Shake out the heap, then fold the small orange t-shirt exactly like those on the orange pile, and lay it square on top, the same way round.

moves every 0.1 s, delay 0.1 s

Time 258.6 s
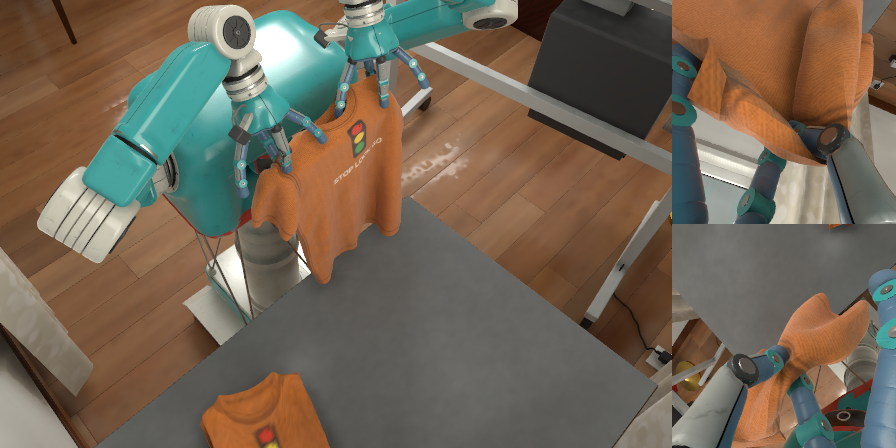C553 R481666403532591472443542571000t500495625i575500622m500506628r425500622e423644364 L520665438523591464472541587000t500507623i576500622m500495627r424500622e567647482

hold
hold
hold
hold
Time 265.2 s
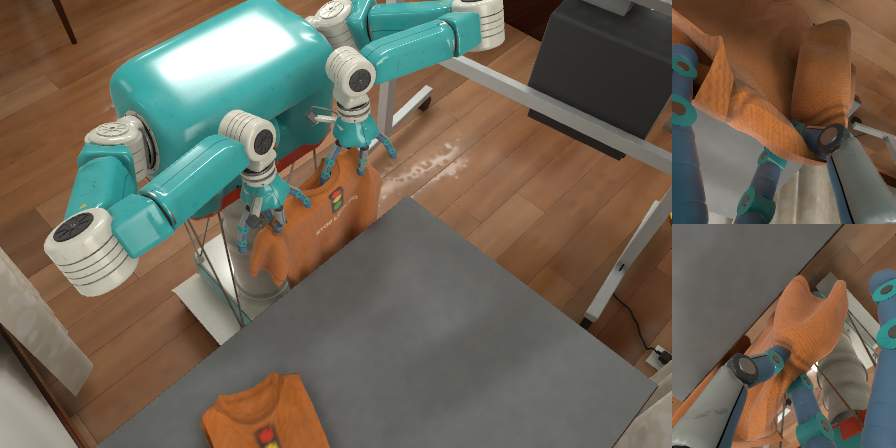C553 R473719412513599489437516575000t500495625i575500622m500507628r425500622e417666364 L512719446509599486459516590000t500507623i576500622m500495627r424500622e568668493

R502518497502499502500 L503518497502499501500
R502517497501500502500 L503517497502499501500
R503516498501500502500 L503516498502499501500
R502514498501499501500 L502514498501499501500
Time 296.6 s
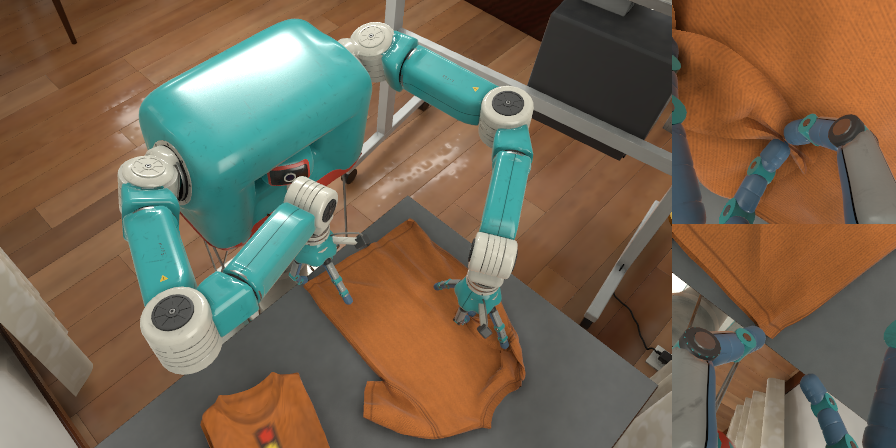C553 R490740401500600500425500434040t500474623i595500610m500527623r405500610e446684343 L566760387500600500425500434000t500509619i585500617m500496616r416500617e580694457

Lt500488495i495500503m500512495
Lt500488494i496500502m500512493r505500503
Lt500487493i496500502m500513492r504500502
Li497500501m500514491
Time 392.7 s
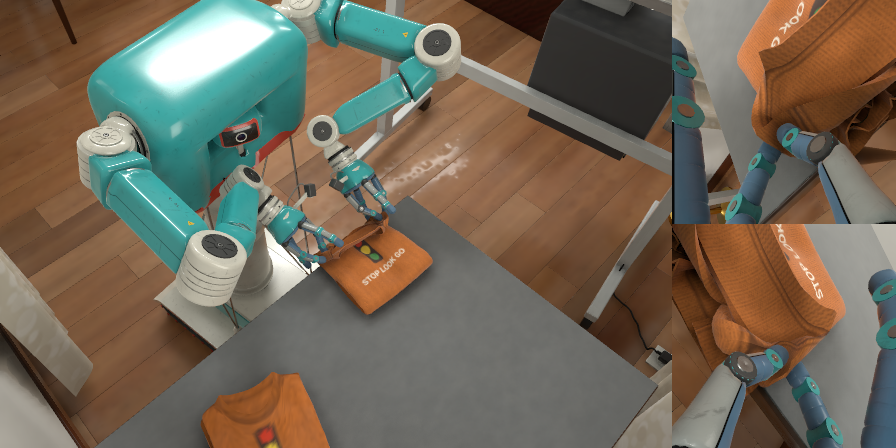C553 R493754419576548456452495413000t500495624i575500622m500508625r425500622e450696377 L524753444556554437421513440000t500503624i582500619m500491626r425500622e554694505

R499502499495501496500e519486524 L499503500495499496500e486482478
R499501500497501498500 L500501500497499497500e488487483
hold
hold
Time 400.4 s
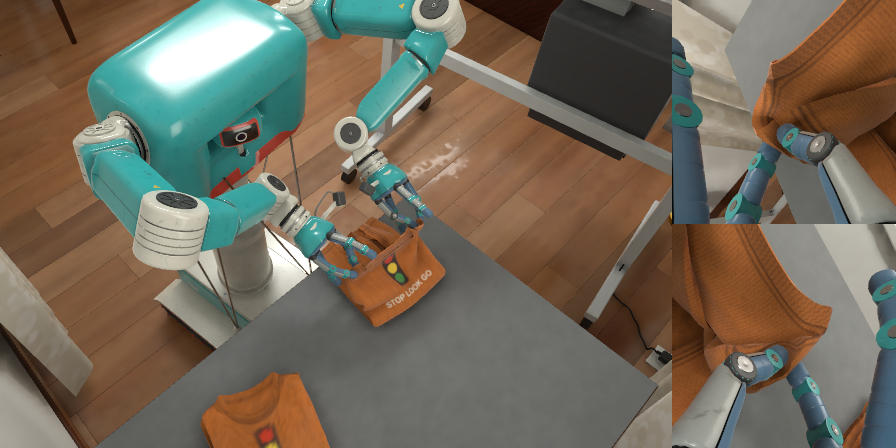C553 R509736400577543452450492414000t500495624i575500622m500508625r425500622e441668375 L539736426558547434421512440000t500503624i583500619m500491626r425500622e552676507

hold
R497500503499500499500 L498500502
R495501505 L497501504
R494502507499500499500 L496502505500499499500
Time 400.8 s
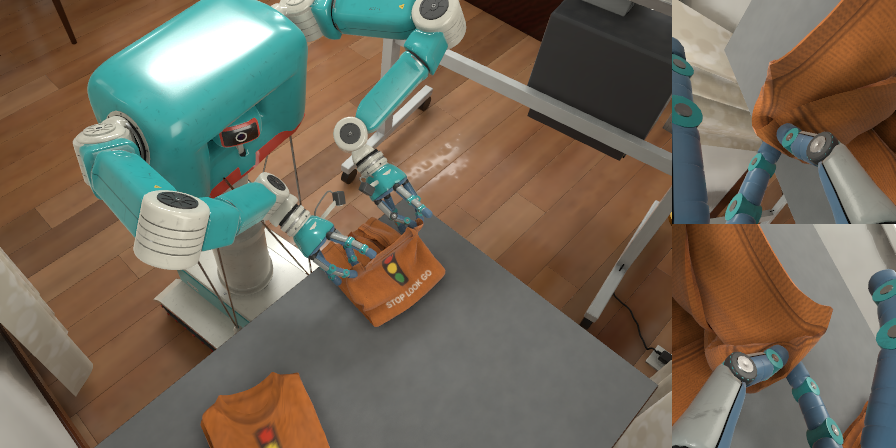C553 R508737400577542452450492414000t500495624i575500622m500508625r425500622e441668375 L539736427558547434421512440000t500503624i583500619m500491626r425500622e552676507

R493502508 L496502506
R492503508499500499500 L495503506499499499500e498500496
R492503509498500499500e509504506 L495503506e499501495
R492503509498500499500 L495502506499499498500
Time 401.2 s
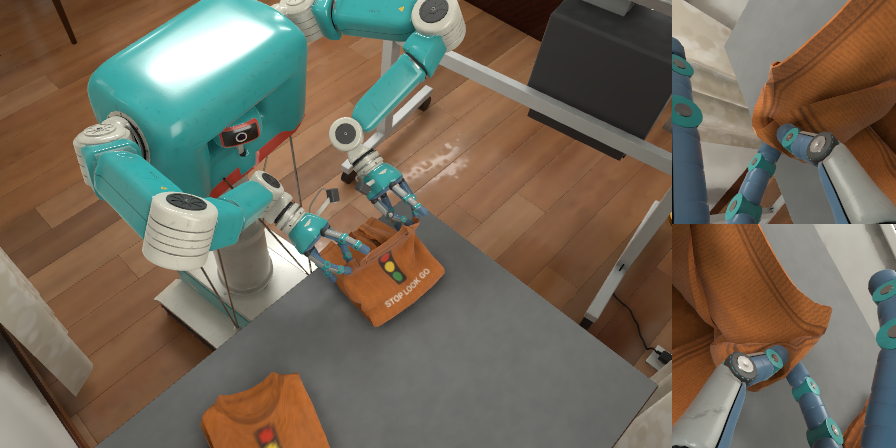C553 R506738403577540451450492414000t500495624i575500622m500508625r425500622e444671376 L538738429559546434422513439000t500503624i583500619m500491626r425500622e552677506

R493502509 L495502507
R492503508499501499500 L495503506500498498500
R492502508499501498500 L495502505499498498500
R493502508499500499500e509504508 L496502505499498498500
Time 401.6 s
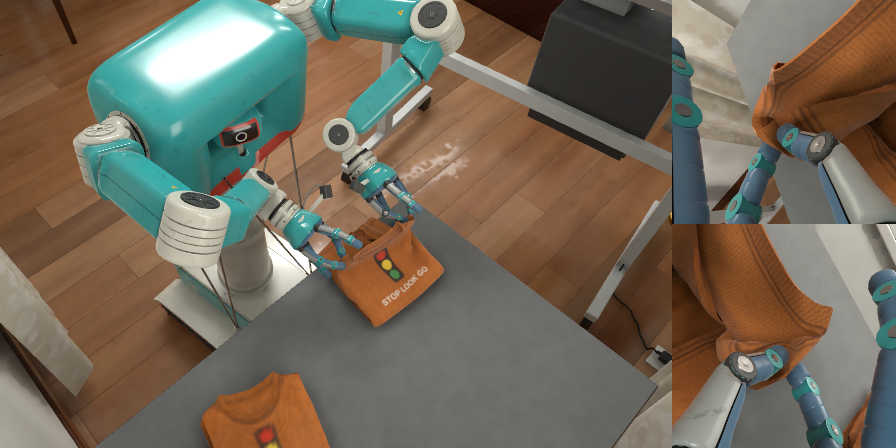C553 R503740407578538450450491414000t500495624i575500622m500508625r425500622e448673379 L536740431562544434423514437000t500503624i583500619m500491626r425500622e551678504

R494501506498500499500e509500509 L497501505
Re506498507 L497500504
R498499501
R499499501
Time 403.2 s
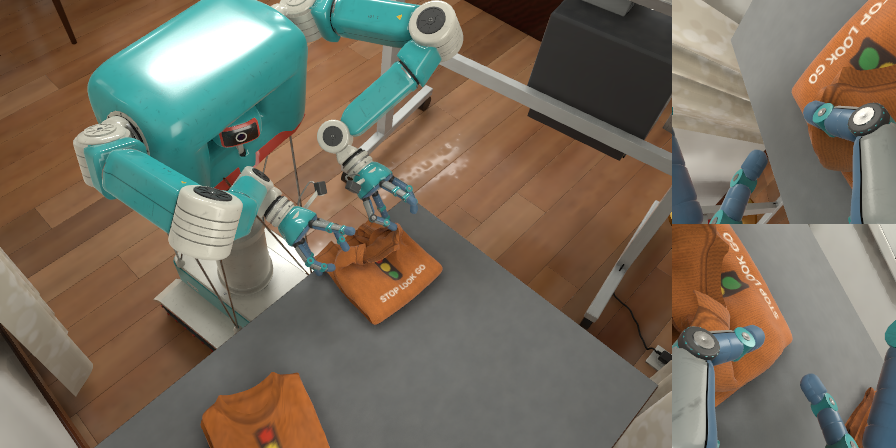C553 R501740409578536449449490414041t500473623i595500610m500527623r410500614e451673382 L534741433563542435425515436041t500527623i596500609m500473623r407500612e551680503

R495497503501500501500r491500492e500494501 L497497504r498500498
R492494505502501503500r490500491e500488505 L496495507r496500496
R493493506503501504500r491500492e499485506 L495494508501500502500
R495493505504502505500r497500497e497485504 L496494509503501503500
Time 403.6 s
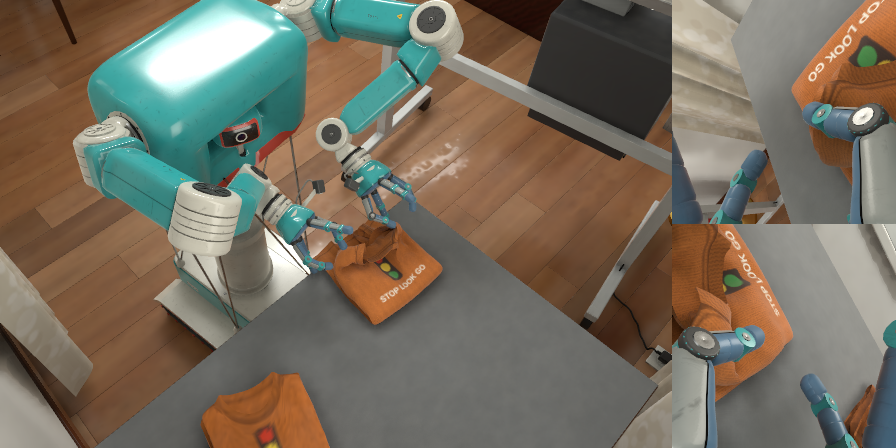C553 R499740410577538449449490415041t500473623i595500610m500527623r404500608e451671383 L533740434563542435425515436040t500527623i596500608m500473623r409500613e551679503

R495494503505502506500r502500502e494487502 L496494509504501503500
R495495503505502506500 L496494508504501504500
R494496504505503506500r503500503 L496495508503501504500
R494495504505503506500 L496496509503501504500
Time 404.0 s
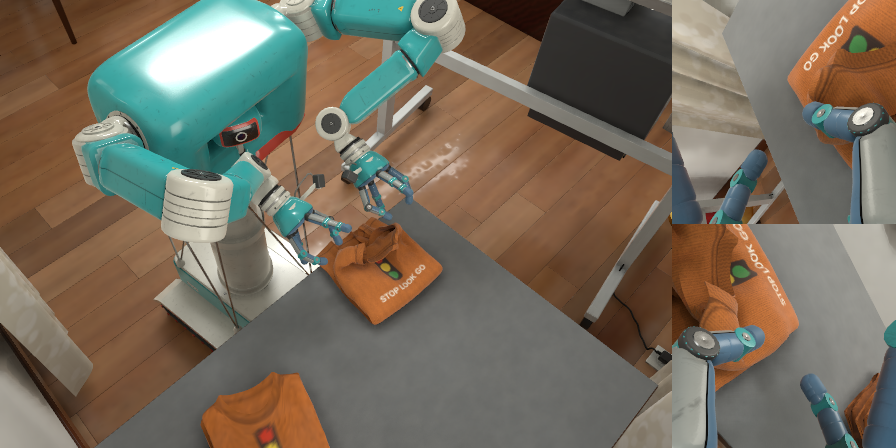C553 R497738412572548450447492415041t500473623i595500610m500527623r402500607e449665384 L532738438560549437423514438040t500527623i596500608m500473623r408500612e552676506

R494495504505502507500 L496496509504501504500
R493496504505502507500 L496495508504501504500
R494497505505502506500 L496496507503501504500
R494497505505502506500 L497497507503501504500
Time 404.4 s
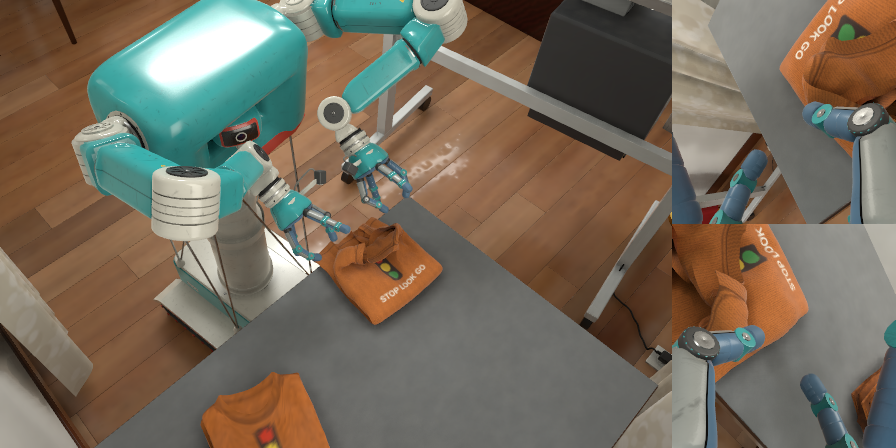C553 R494737413565558452445493417041t500473623i595500610m500527623r404500608e446662383 L530737441556556439421513440040t500527623i596500608m500473623r408500612e553673510

R494498504504502505500 L497498506503501503500
R495498503503502504500 L497498505502501503500
R497498502502501503500
R499498501 L499499502
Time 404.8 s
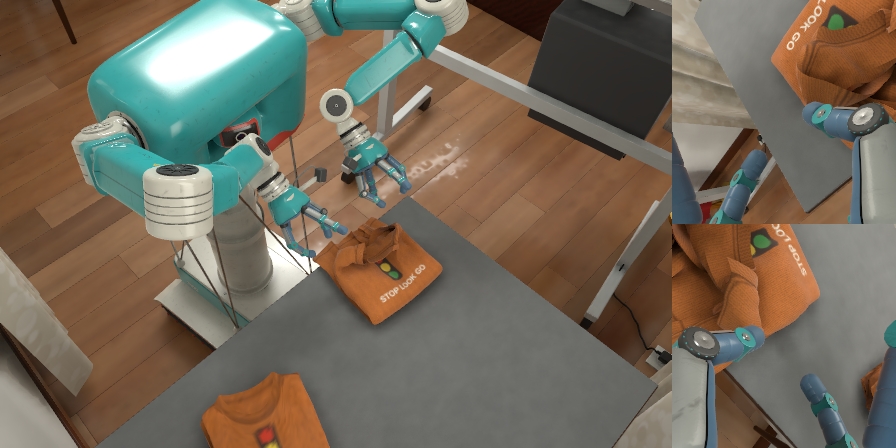C553 R492737415559566454443494418041t500473623i595500610m500527623r404500609e444660382 L529737444552561440420511441040t500527623i596500608m500473623r408500612e554671514

hold
hold
R505491497501502498500 L501489496499498502500
R510484493503504497500 L503481490498497504500
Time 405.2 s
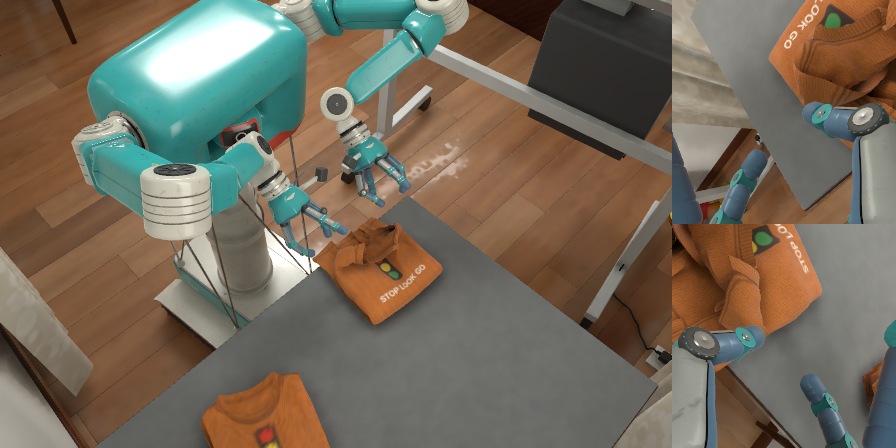C553 R492737415558567454443494418041t500473623i595500610m500527623r404500609e444660382 L529737444552561440420511441040t500527623i596500608m500473623r408500612e554671514

R512480491504505497500 L503477487497497504500
R513480491504506496500e488490497 L504477487497497505500e497487504
R514480490504507496500 L506477487497496505500
R515481489504507496500 L507478486496496505500
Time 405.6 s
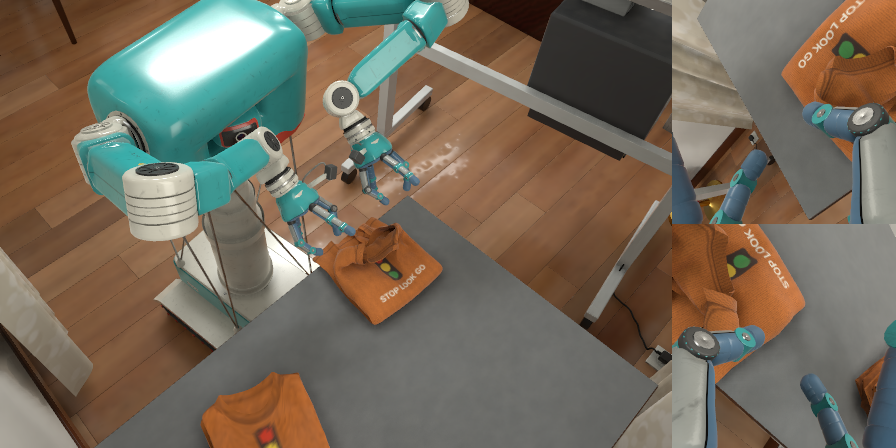C553 R497729412558567453437501423041t500473623i595500610m500527623r404500609e439657380 L531728439550563440422503437040t500527623i596500608m500473623r408500612e553667516

R516483488505507496500 L508481484496496506500
R516485487505507496500 L510484484496495507500
R516488486505508495500 L511488484496495507500
R516492485505508495500 L513492483496495506500
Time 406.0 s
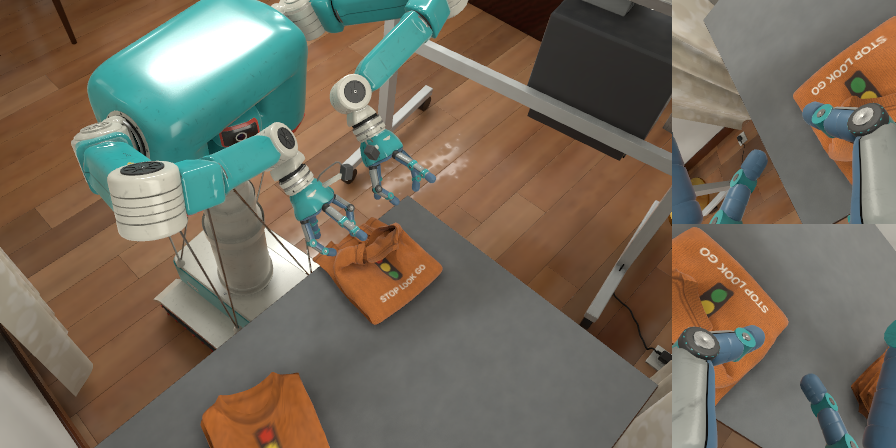C553 R504722406557567452429510430041t500473623i595500610m500527623r404500609e435655378 L534720432549564441427493432040t500527623i596500608m500473623r408500612e552664517

R516495485505508495500 L515496482495495507500
R516496484505508495500 L517498482495495508500
R516497485506509495500e501505498 L518498482495494508500e502506497
R516497484506509495500e502505499 L518498481495494508500
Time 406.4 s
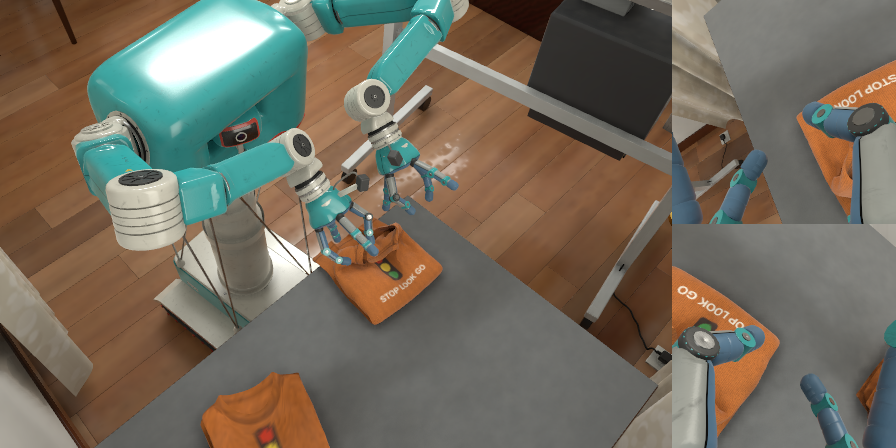C553 R511720399556567450422521441041t500473623i595500610m500527623r404500609e435658376 L541719424546565440434481428040t500526623i596500608m500473623r408500612e553668516

R516497484505508495500e502506498 L517498480496495507500
R517499484505507495500e504508498 L517499480496496506500
R519502483503505497500 L517502478497497504500
R521506483 L516507478
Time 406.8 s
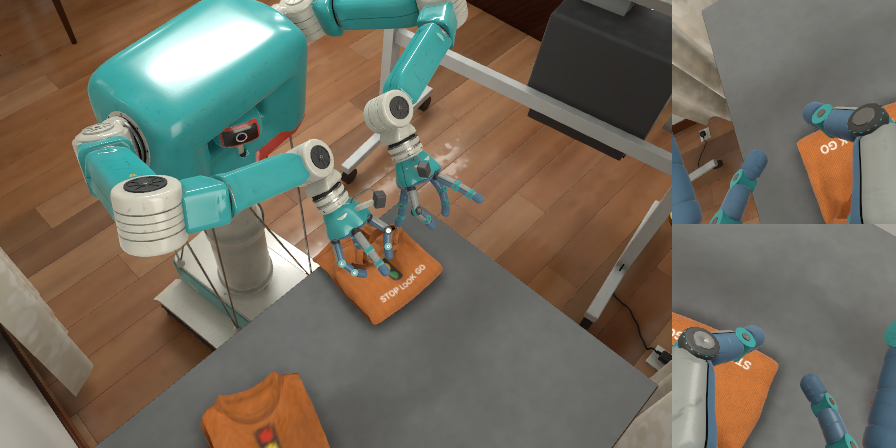C553 R518720392554567449417531453041t500473623i595500610m500527623r404500609e436660376 L549719415544567440443469424040t500526623i596500608m500473623r408500612e553670513

R520510485 L512511481
R515513488 L508514486
R508515494 L503515493
R502517499 L500516498
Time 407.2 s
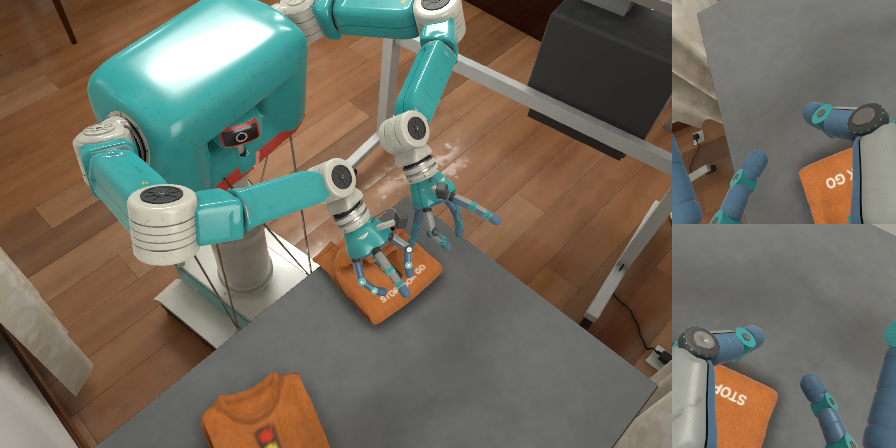C553 R527724385553567449417532455041t500473623i595500610m500527623r404500609e439665375 L554724407544567440444468424040t500526623i596500608m500473623r408500612e552675507

R499518501 L499518501
R499518501 L499518501
R499511500 L499511501
L500503501
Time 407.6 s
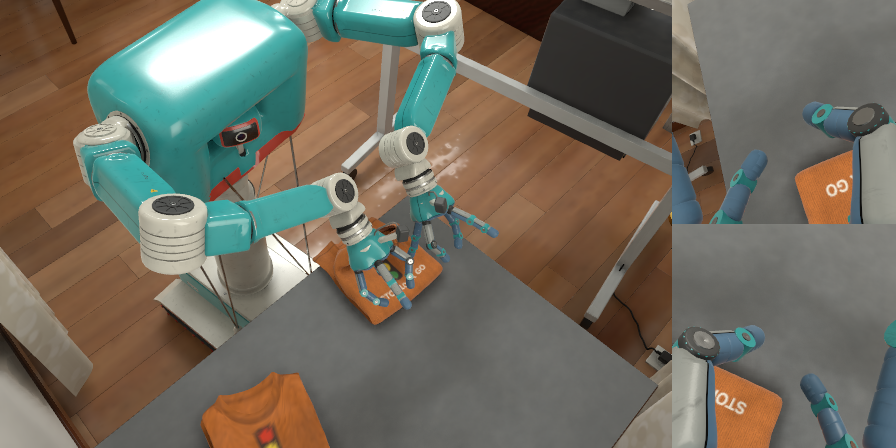C553 R528733384554567449417532454041t500473623i595500610m500527623r404500609e442671375 L555732406544567440444468424040t500526623i596500608m500473623r408500612e553680506

R499498501
hold
hold
hold
R496499504 L496498504
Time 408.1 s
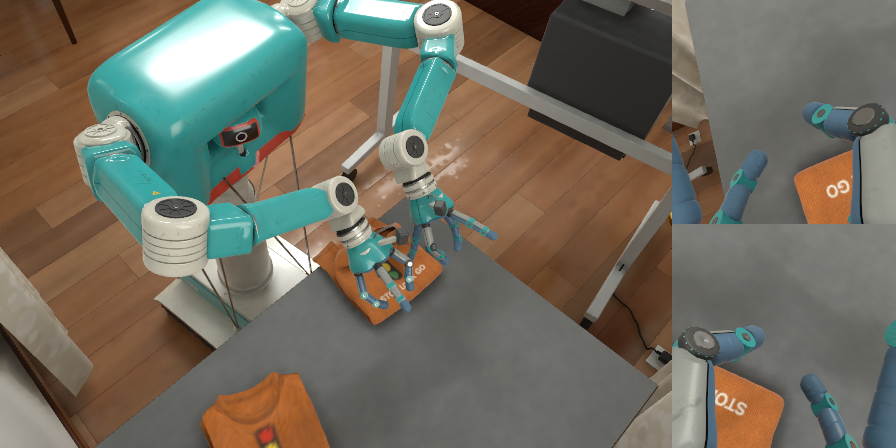C553 R527734384554567449417532455041t500473623i595500610m500527623r404500609e442671375 L555734406544567440444468424040t500526623i596500608m500473623r408500612e553681506

R493499507 L494499508
R491498508e499496501 L493499511
R490498509e498496500 L493499512
R489500509e498496500 L492499512
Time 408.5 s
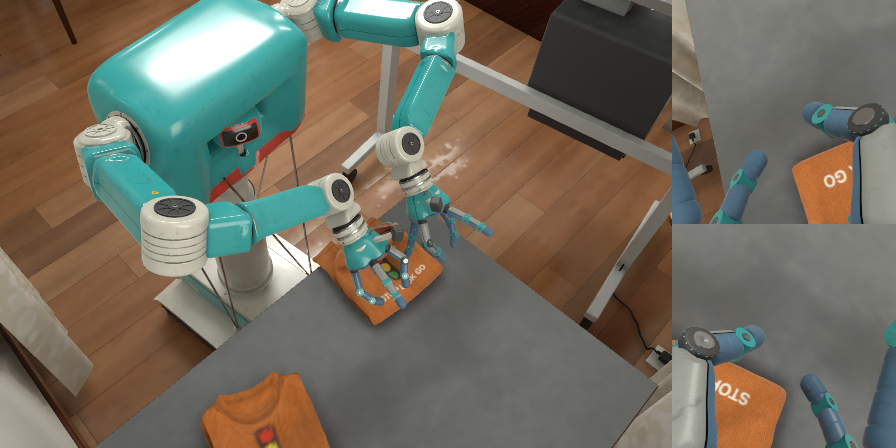C553 R525734386554567449417532454041t500473623i595500610m500527623r404500609e442670375 L553734409544567440444468424040t500526623i596500608m500473623r408500612e554681508

R489500509 L492500512
R489500510 L491501513e502495507
R488499510 L491500513e502495507
R487500510 L491499513
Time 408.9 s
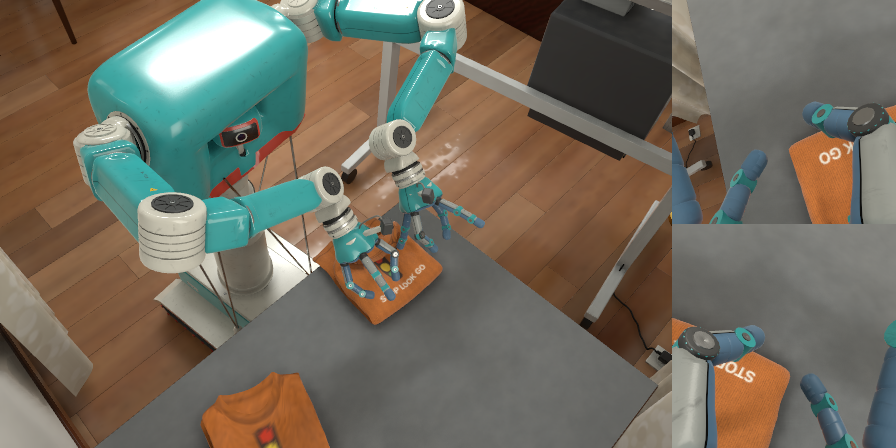C553 R521735390554567449417532454041t500473623i595500610m500527623r404500609e441669375 L550734414544567440444468424040t500526623i596500608m500473623r408500612e555680510

R487500510 L491501514
R487501510 L491501515
R487500510 L490500515
R486501509 L490500514
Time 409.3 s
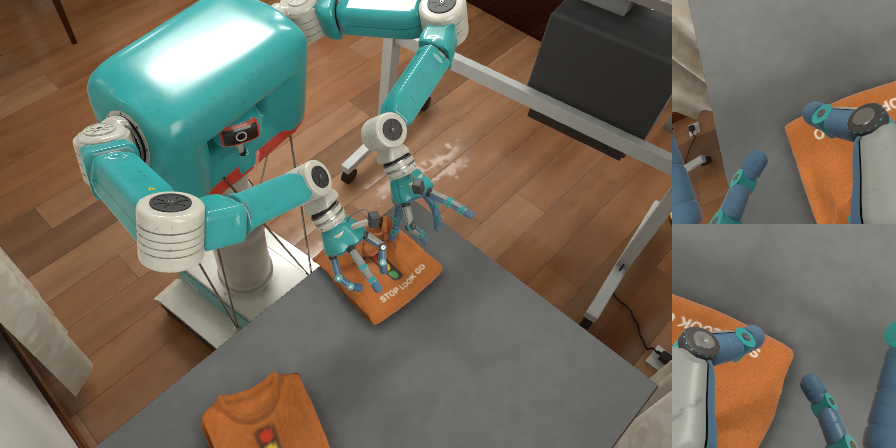C553 R516735395554567449417532454041t500473623i595500610m500527623r404500609e441669375 L546735420544567440444468424040t500526623i596500608m500473623r408500612e556679514

R485502509 L490501514
R485502508 L491502515
R485502508 L490502515
R485503508 L490501515
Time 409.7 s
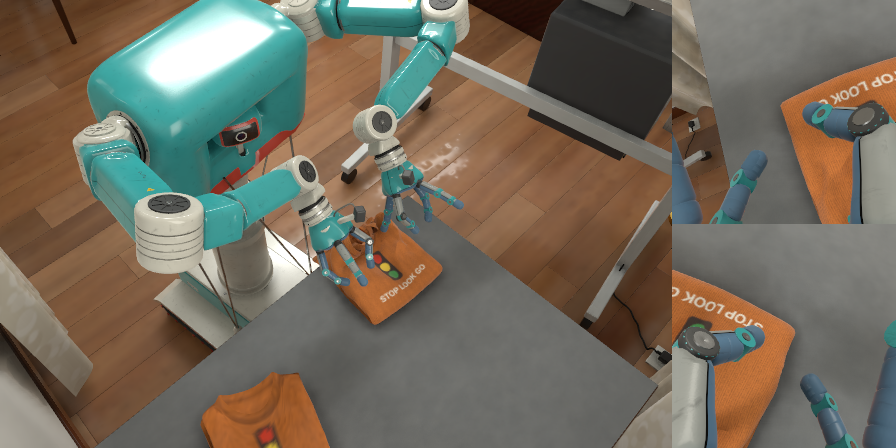C553 R510736398554567449417532454041t500473623i595500610m500527623r404500609e440669374 L542736427544567439444468424040t500526623i596500608m500473623r408500612e557680517

R485503508 L491501515
R485503508 L491502514e502498506
R486502509e501500501 L490502514e501498502
R487501508e502498502 L490501513
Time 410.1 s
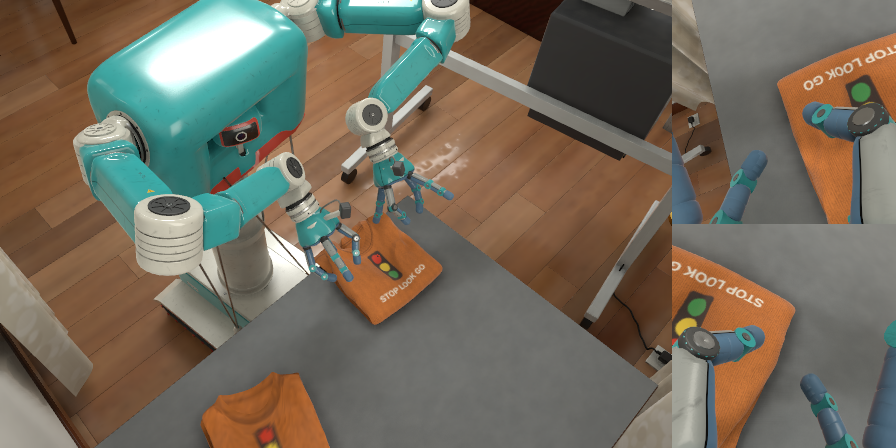C553 R503738402554567449417532454041t500473623i595500610m500527623r404500609e440670374 L538737433544567439444467424040t500526623i596500608m500473623r408500612e558680519

R488501509e503498502 L491501513
R488501509 L492502513
R488500508 L492501512
R489501508 L492501511
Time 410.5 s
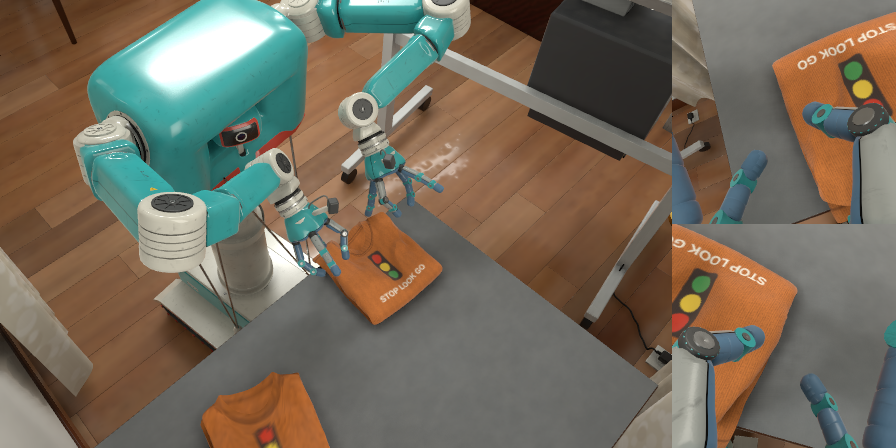C553 R498739405554567449417532454041t500473623i595500610m500527623r404500609e441669375 L535738438544566439444468424040t500526623i596500608m500473623r408500612e558680521

R490501508 L492501511
R490500508 L492501510
R491500507 L493501509
R495500504 L495500505
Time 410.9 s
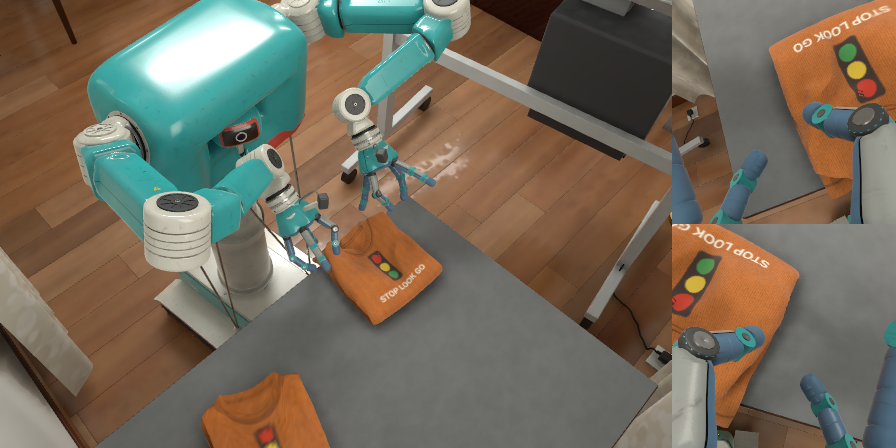C553 R494740409554567449417532454041t500473623i595500610m500527623r404500609e443670376 L531739443544567440444468424040t500526623i596500608m500473623r408500612e559681522

R498499502
hold
hold
hold
R500499500 L500499500 B499500500
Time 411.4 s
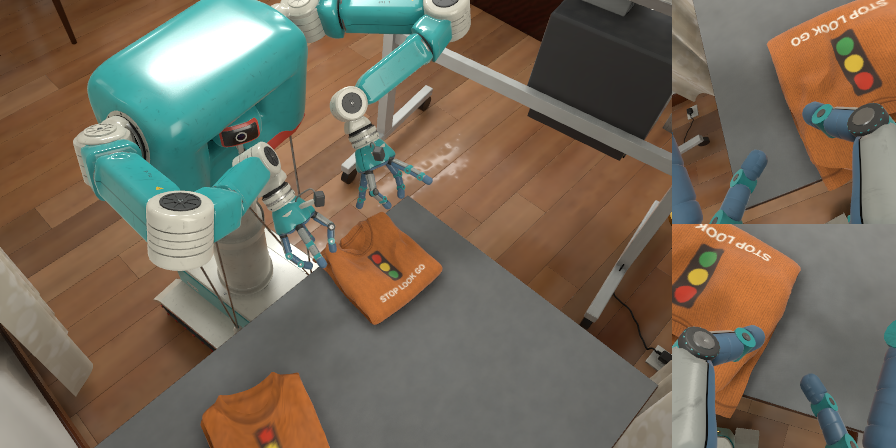C553 R492740410554567449417532455041t500473623i595500610m500527623r404500609e444670376 L530740444544567440444468424040t500526623i596500608m500473623r408500612e559681521

R501499499 L501499499 B498500500
R502498498 L502498499 B497500500
R504498497 L503498498 B495500500
R505499496 L504498497 B494500500
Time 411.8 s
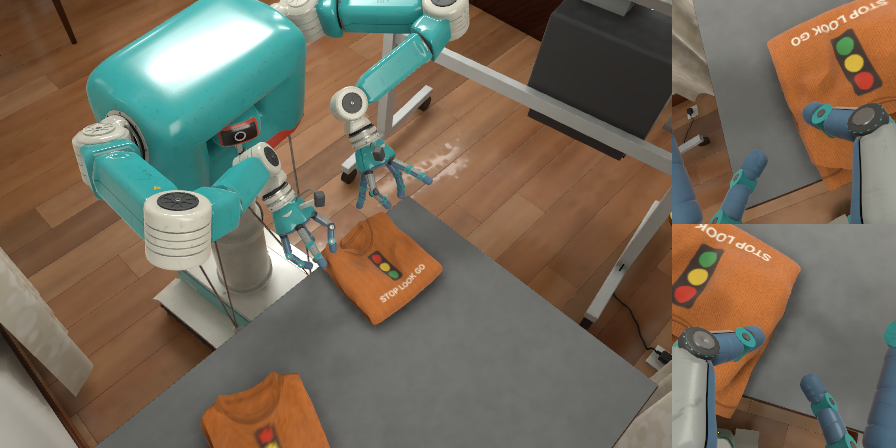C553 R493740410554567449417532455041t500473623i595500610m500527623r404500609e443670377 L530740444544567440444468424040t500526623i596500608m500473623r408500612e558681522

R505499496 L505499496 B493500500
R506499495 L507499494 B491500500
R507498495 L508498494 B490500500
R507498494 L507498494e500496501 B489500500
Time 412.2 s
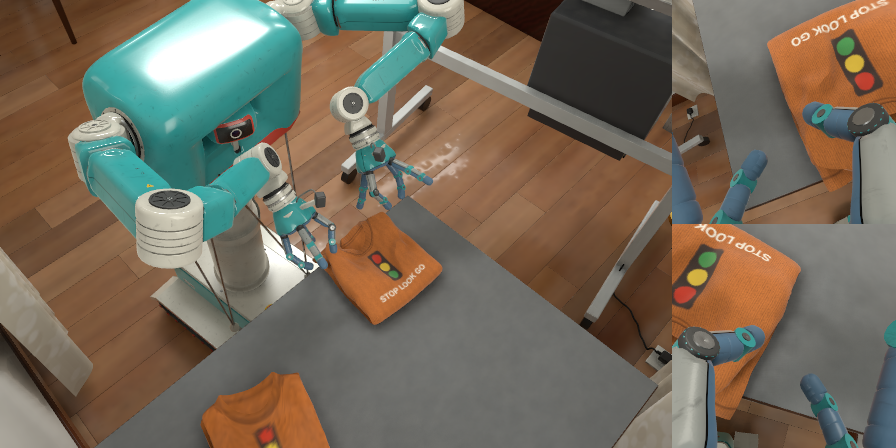C553 R493741410554567449417532455041t500473623i595500610m500527623r404500609e439670378 L531740444544567440444468424040t500526623i596500608m500473623r408500612e556681525

R509499493 L509499493 B488500500
R509499492e497498498 L509498492 B487500500
R510498492e498496500 L510498492 B486500500
R511498492e497499497 L510498492 B485500500
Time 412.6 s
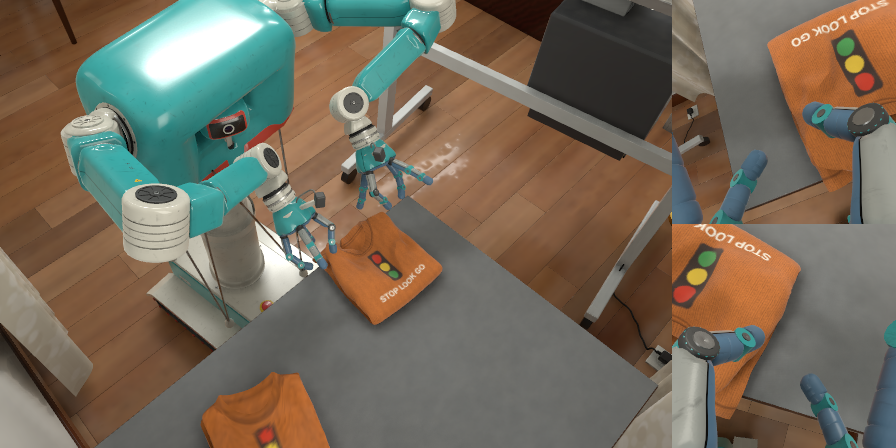C553 R493741410554567449417532455041t500473623i595500610m500527623r404500609e434670380 L531740444544567440444468424040t500526623i596500608m500473623r408500612e552680528

R511499492e498502497 L511498492 B485500500
R511499491 L512499491 B484500500
R512498490 L513499490 B484500500
R512498490 L512498490 B484500500
